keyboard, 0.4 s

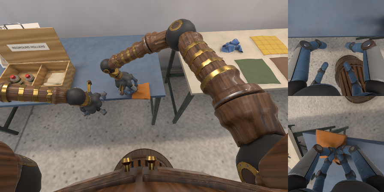R -70 763 512, 47 88 3, -67 33 67, 3, tips 0 -12 175, 13 1 174, 2 11 173, -11 -3 173. L -303 738 374, -2 94 34, 66 -24 71, 90, tips 0 55 179, 55 0 179, 0 -55 179, -55 0 179. Base. Camera 796, 0 86 52, 100 0 0

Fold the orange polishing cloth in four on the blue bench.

R> d1 r1 x3 thumb 0 -11 8 index 15 0 11 middle 0 15 11 ring -16 0 12 L> x1
